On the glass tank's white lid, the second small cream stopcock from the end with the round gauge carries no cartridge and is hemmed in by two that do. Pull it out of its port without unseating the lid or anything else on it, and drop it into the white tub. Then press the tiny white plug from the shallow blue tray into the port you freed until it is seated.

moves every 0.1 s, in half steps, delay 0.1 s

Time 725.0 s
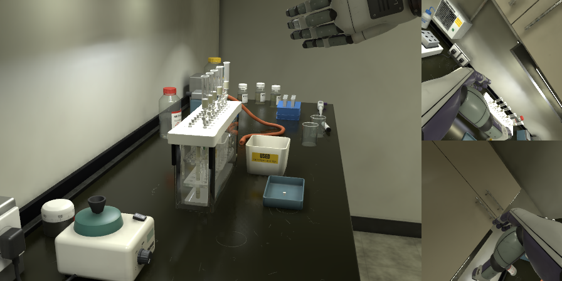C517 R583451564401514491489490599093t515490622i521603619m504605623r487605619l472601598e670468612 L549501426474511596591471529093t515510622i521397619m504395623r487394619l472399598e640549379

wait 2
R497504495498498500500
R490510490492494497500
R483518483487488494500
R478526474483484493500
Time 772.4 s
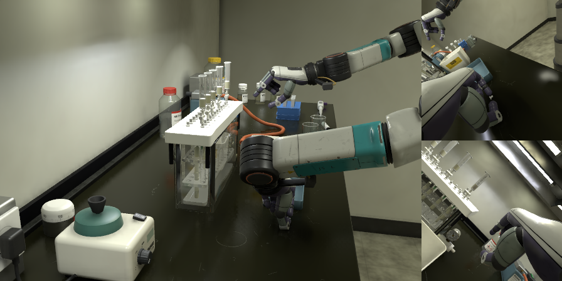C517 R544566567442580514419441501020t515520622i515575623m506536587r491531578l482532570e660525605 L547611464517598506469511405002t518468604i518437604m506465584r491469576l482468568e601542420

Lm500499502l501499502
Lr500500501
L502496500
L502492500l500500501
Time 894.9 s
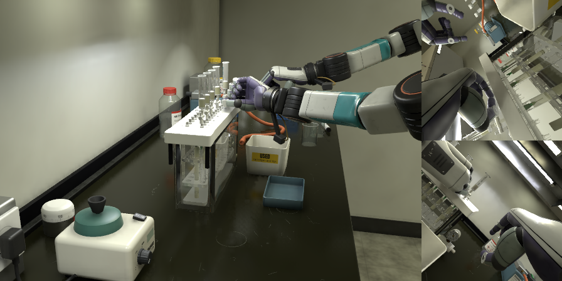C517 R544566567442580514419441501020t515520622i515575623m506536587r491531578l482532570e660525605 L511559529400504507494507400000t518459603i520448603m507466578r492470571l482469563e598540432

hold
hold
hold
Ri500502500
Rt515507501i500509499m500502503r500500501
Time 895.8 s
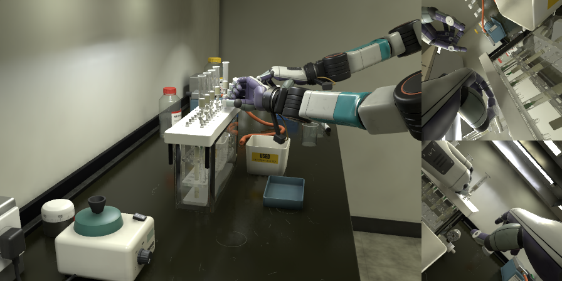C517 R544566567442580514419441501032t563552612i518618611m503581623r487555610l479542588e660525605 L511559528400504507494507400000t518459603i520448603m507466578r492470571l482469563e598540432

Rt489541469i507511490l486562490
Ri505505494l496535480
Rt493506497i503504496m500506493r500509492l500514488
R504498501502500498500t496501501r500507492l500506494 L504498501
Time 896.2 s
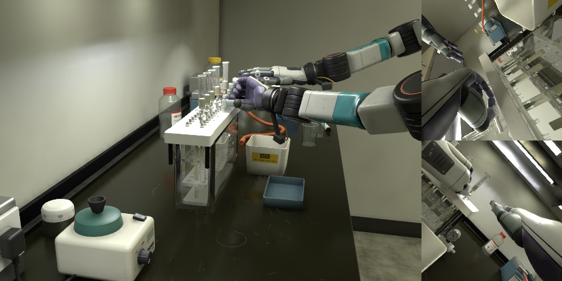C517 R544566567442580514419441501025t559603574i526638594m505647600r482635599l460616586e660525605 L511559528400504507494507400000t518459603i520448603m507466578r492470571l482469563e598540432

R510492500505498497500t497501501m500502498l500503497 L517490497
R515486497509496494500t497501500 L530486489
R519482495514494488500i500500499r500501499l500501498 L546482480
R523478494519492487500t501500500 L556480472502498498500
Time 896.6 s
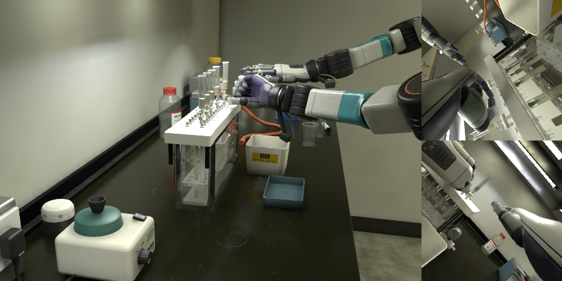C517 R546564567445581517417444496026t555604575i527640592m505650597r482641592l460620581e660523606 L516557527400504507494507400000t518459603i520448603m507466578r492470571l482469563e598539429

R526476491521490486500t501500500m500500499 L550470460505496493500
R528474489521490484500m500499500 L537460454511492484500
R526472491522488482500t501499500 L522452449516490479500e493466448
R525472488524488482500 L512448447519488475500
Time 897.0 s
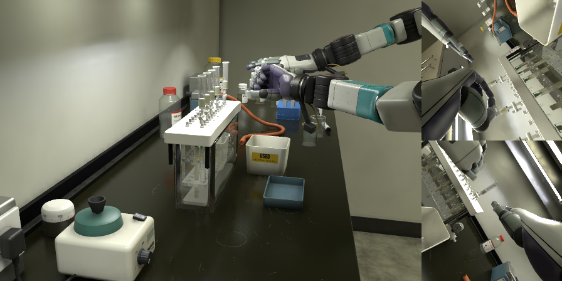C517 R552559565452584527412456482026t556604574i527641592m505649597r482641593l460621580e660516609 L525550518401512503498513401000t518459603i520448603m507466578r492470571l482469563e599537417

R521470488523488484500t499500500 L505446450519486473500i500501498
R515470486524490482500t499501500m500500501 L501446451519486473500
R508470487524490482500e476464498 L490444457519488473500
R503468486522488482500m500501500e472460495 L478446463519488473500i500502499
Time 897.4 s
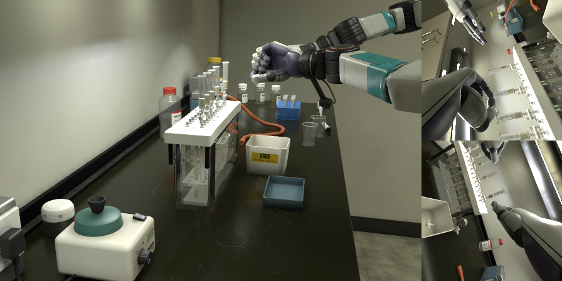C517 R557552563461583539410473467026t556604574i527641592m505649597r482641593l460621580e658508609 L526539507405532497512527404000t518459603i520447602m507466578r492470571l482469563e597529407

R497466485521488484500 L467444469519486473500
R491464484523490484500 L460442474519486473500
R487466481524490482500t501500500 L458444476519488473500
R484470479524490482500m500501499 L454448475519488473500
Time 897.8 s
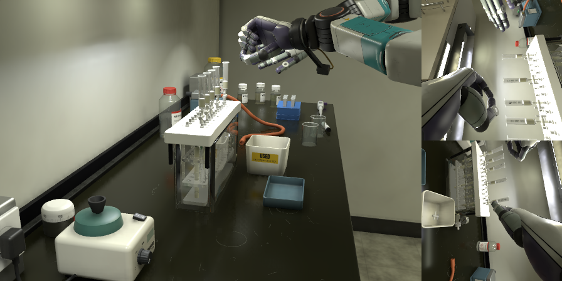C517 R556545560468580550411491456026t556604574i527641592m505650597r482641593l460621580e651501607 L519528500415552494528536411000t518459603i520447602m507466578r492470571l482469563e595520404

R482476478523490484500 L442458481517488477500
R482480478523488484500t499500500 L428468491513490482500e479460527
R480484476523488484500 L416488503510494488500e478472541
R477490471521490484500 L411506508507496493500e480486551
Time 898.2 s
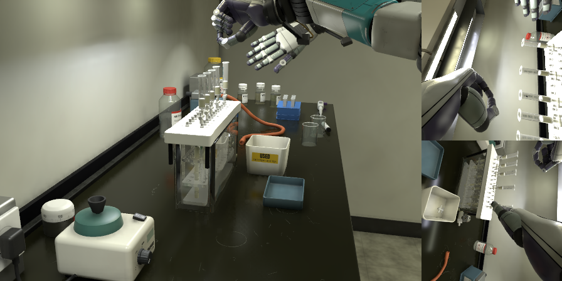C517 R552540556473574562415512449027t556604574i527641592m505651596r482641593l460621580e641495601 L505520497425565495541541419000t518459603i520447602m507466578r492470571l482469563e591511407

R475496469521490484500 L417522509505498495500
R477500469523490484500 L425528508505498497500
R479502470521490484500 L437534509505498497500
R479502470519490485500 L448538509502498498500
